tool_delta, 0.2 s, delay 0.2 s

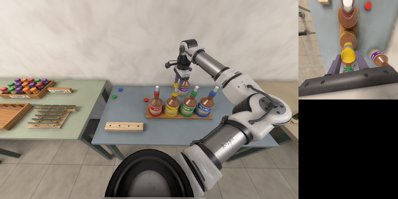R 183 409 498, 0 100 0, -21 0 98, 43. Base. Head 0 48. Camera 1458, 0 74 67, 100 0 0

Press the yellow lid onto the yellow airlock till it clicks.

R501500523500500500490 B500500500 E500500
